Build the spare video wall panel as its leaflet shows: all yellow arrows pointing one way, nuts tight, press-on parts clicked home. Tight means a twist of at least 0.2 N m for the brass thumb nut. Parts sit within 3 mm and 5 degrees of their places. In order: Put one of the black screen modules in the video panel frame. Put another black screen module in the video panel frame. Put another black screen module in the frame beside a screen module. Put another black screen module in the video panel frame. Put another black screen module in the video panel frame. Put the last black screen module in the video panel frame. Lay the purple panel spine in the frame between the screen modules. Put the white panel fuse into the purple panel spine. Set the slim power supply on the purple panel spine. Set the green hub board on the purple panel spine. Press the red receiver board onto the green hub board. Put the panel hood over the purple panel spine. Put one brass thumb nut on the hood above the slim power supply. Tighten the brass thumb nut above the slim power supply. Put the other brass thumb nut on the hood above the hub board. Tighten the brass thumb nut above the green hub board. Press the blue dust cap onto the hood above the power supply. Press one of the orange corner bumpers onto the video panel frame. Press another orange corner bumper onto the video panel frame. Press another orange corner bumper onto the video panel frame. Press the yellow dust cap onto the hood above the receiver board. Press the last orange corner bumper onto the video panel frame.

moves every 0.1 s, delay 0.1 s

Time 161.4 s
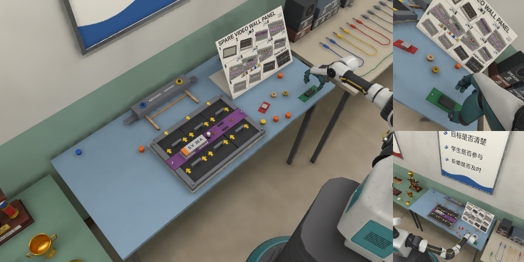C556 R637828536500600500434500576047t515516625i524578626m506578625r490541565l478539560e677760444

R499523499i500499500m500499500
R499521498501500500500t500510498i500495499m500495499r500500499l500500499
R499516498t500504499i500497499m500498499r500500501
R500509498t501511498i499493499m500493499r500500498l501500498
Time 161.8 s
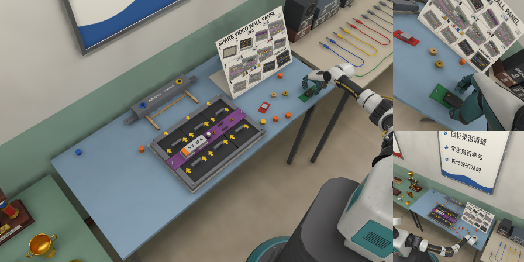C556 R636838536500600500434500575035t515523623i524573625m506574625r490541565l478539559e670766443

Rt500496501i500501501m501501501r500500501l501500501
hold
Rt499494501l500500501
Rm500501500
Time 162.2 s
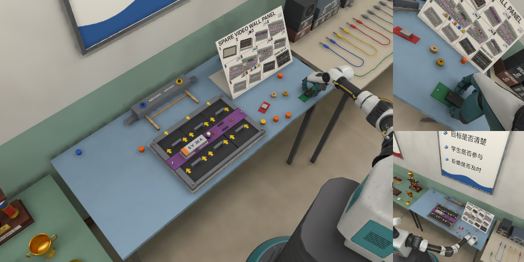C556 R636839536500600501434500576039t515520624i524574626m507574626r490541566l479539560e669767443

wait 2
R500497498
hold
R500497497
hold
R500497498
hold
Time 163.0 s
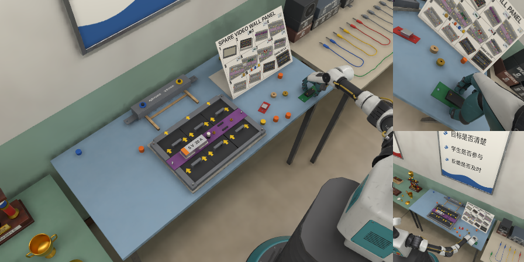C556 R637838536500600501434500576039t515520624i524574626m507574625r490541566l479539560e670766443

Rt500505500i500494500m500495500
hold
Rt500505500i500493500m500495500
Rt500504500i500493500m500495500
Rt500504500i500493500m500495500
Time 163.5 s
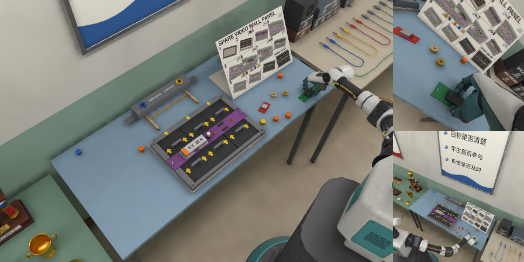C556 R637838536500600500434500576028t515525624i524567626m507569625r490541566l479539560e670766443

Rt500504500i500493499m500495500
Rt500499500i500498499m500495500
Rm500495500
Rm500497500
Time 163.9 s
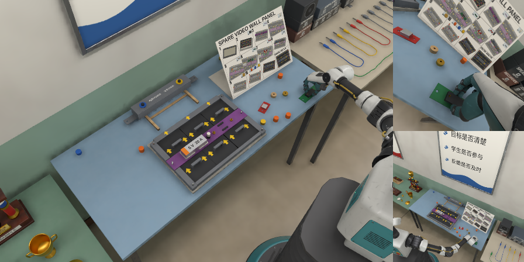C556 R637838536500600501434500576022t515525625i524562625m507563626r490541566l479539560e670766443

Rt501507499i500497500m500499499
R500498498t501513497i499495499m500498498r500500497l500500498
Rt501513497i499495499m499497498l501500497
R500492498i499494498m499495498r500500497
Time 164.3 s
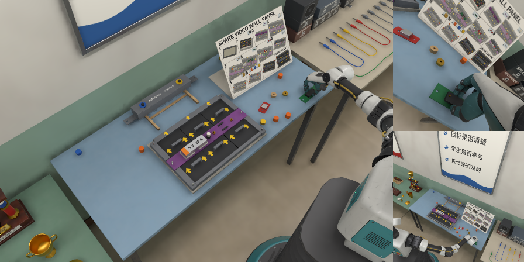C556 R637838536500600501434500576020t515527624i524561626m507562625r490541564l479539558e670766443

R500482498r500500497l501501497
R500469498r500500497
R500458498r500500497l500500498
R492456494r500500497l500500498
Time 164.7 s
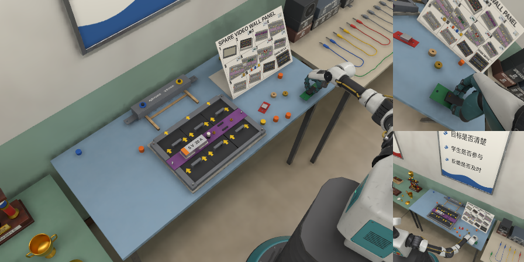C556 R637830536500600501434500576020t515527624i524561625m506562625r490541561l479540555e678760444

R477464486
R463477479r500501497l500501498
R455489475
R452497474
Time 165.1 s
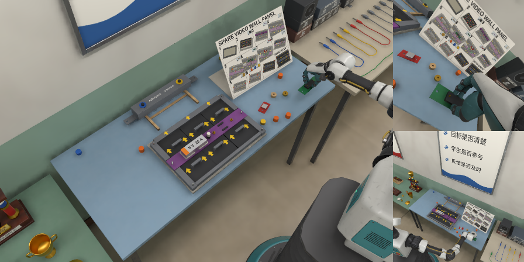C556 R626817531500600501434500576020t515527624i524561625m506562625r490541557l479540552e682757443

R451499474r499501499l500501499
R450499474
R451498474
R451498474
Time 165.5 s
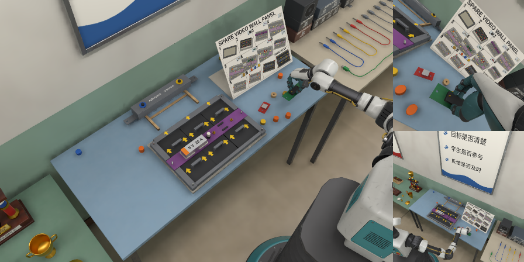C556 R605818520500600501435500576020t515527624i524561625m506562625r490542556l478541551e671771439

R451498474
R451499474
R451499474
R452499474
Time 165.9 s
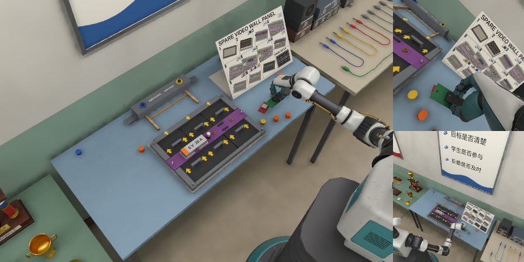C556 R584818510500600500435500576020t515527624i524561625m506562625r490542556l478541551e651784432

R452499474
R452499474
R452498474
R452498474
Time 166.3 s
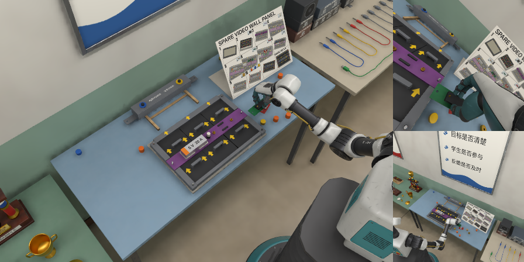C556 R564818499500600500434500576020t515527624i524561625m506562625r490542556l478541551e630789423

R451498474
R452498474
R452498474
R454499475
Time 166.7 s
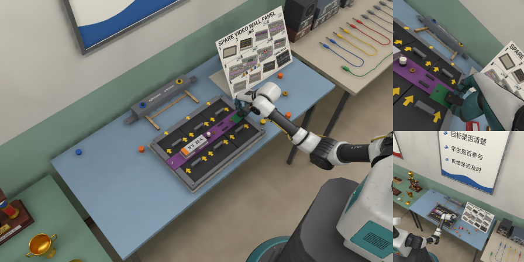C556 R543818489500600500434500576020t515527624i524561625m506562625r490542556l478541551e611787414

R456500476t500510498i499493498m500496499r500501499
R467505481
R483513490
R496514497
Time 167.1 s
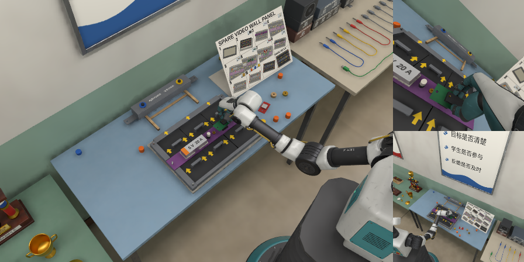C556 R527820481501600500434500575020t514527624i524561625m506562626r490543556l478541551e600784408

hold
hold
R500498498
hold
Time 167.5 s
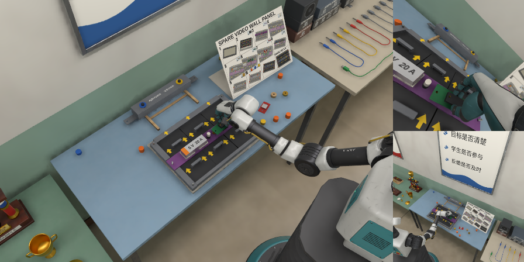C556 R526823481500600500434500576020t514527624i524561625m506562626r490543556l478541551e600784408

hold
Rt502511498m500496498
R501498500
hold
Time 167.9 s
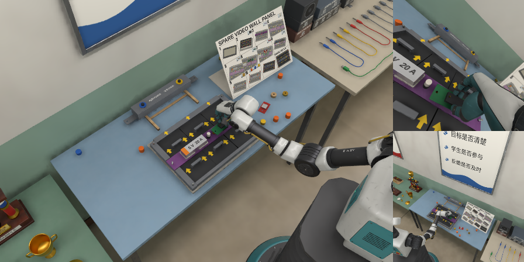C556 R526823481500600500434500576020t514527624i524561625m506562625r490543556l478541551e600784408

hold
R500498499
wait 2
R500500500499502501500
R499501501499504501500
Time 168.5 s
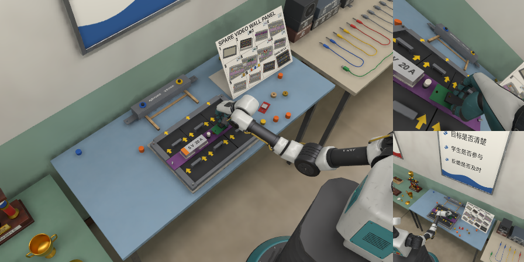C556 R526823481500600500435500576020t514527625i524561625m506562625r490543556l478541551e600784408

R499502501499504501500
R499501500499504500500
R500501500
R500501499500501500500
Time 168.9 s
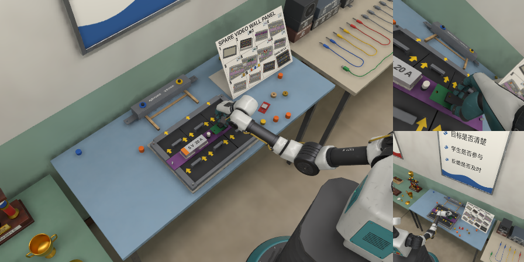C556 R526825482499600498439501579020t514527625i524561625m506562625r490543556l478541551e599783409

R501502499
R501503499
R501503499
R500503498
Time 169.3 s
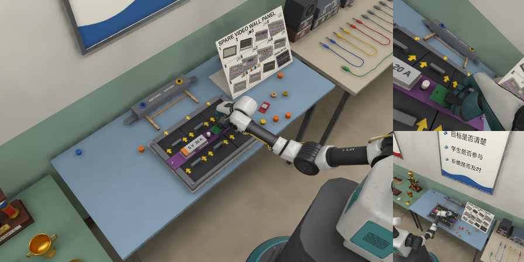C556 R526827482499600498439501580020t514527625i524561625m506562625r490543556l478541551e600783409

R500502498
R500502499t503511498
hold
R501499499
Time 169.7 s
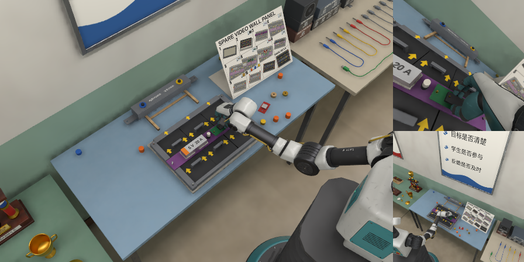C556 R526828482499600498439501580020t515527625i524561625m506562625r490543556l478541551e600783409

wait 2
Rt501506499i499496499m500498500
Rt500499500i500499500m500499500
Rt500498500i500502500m500502500
Rt500496500i500504500m500504500
Rt500491500i500513500m500512500r500499502l500499502
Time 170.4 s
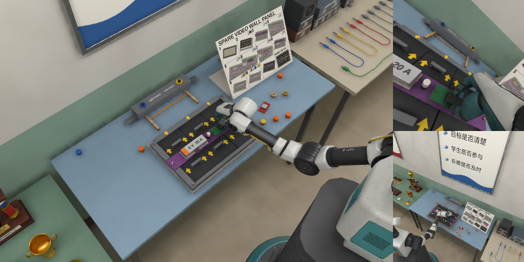C556 R526828482499600498439501580024t515524625i524563625m506564625r490543556l478541551e600783409

Rt500493500i500515500m500513500r500497503l500499504
Rt500497499m500512499r500498506l500499503
Ri500502500m500504500r500499504l501499505
Rt500501500m500499500l501499504
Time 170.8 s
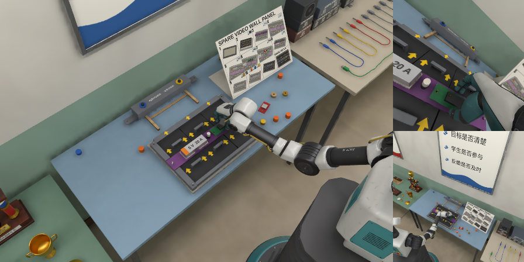C556 R526829482499600498439501580043t515519624i524577626m507578625r490540561l478540555e600783409

Ri500498500m500497501r500500502l501499504
R500492498r500500502l500500502
R500483498m500499500r500500502
R503478501r500500502
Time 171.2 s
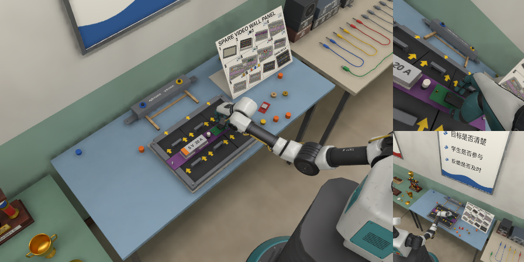C556 R526826482499600498439501580041t515519625i524575626m506575626r490540564l478539559e600783409

R510478505500498500500r500500502
R522484513500496500500
R535492521500493500500
R544497527500491500500
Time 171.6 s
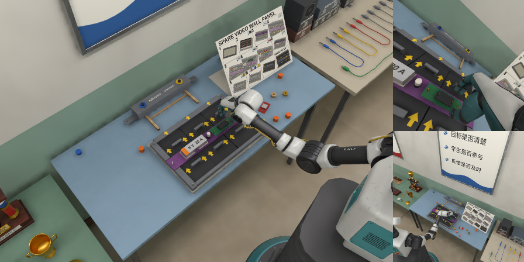C556 R534820487499600499435501576041t515519625i524575626m506575625r490540566l478539559e606785413

R547498529501491500500
R547498528501491500500
R546498528500491500500
R546497528500491500500
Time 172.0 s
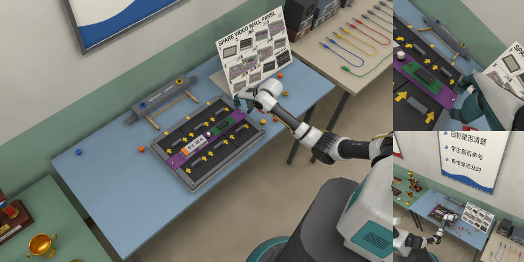C556 R554820500499600499425500567041t515519625i524575626m506575625r490540566l478539559e624786425

R546497528501491500500
R546498528501491500500
R543499527500491500500
R533504520500493500500
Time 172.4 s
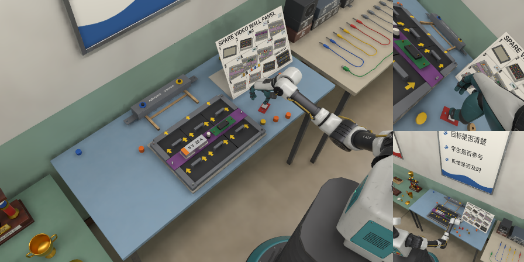C556 R573820512500600500417500556041t515519625i524575626m506575625r490540566l478539559e641781435

R519512510
R507514502500499500500
R501507499
hold
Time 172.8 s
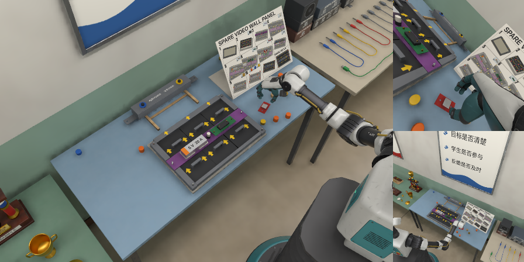C556 R578825515500600500415500553041t515519625i524575626m506575625r490540566l478539559e644780437

hold
hold
R500507499t500502500i500498500m500499500
R500517499
R500523498t500501500i500499500
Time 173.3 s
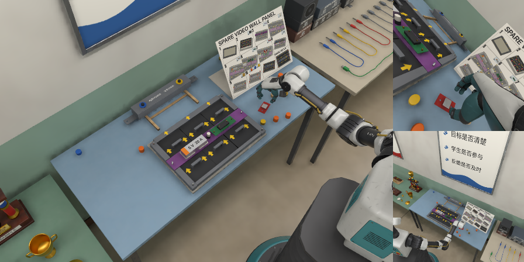C556 R578827515500600500415500553039t515520625i524574626m506574625r490540566l478539559e643780436

R500522498
R500519499
R501515499
R500508499
